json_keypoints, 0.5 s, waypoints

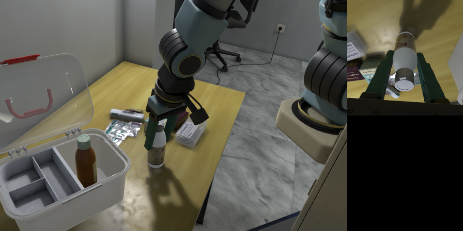R 512 -262 792, 6 -20 -98, 96 27 0, 40. Camera 734 233 1241, -38 -73 -57, -91 40 9
{"arm": {"points": [505.4, -238.8, 909.1, 483.4, -270.1, 791.6, 540.8, -254.2, 791.6]}}

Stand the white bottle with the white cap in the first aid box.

{"arm": {"points": [514.4, -234.7, 1015.7, 497.1, -264.7, 898.1, 545.3, -251.4, 898.3]}}
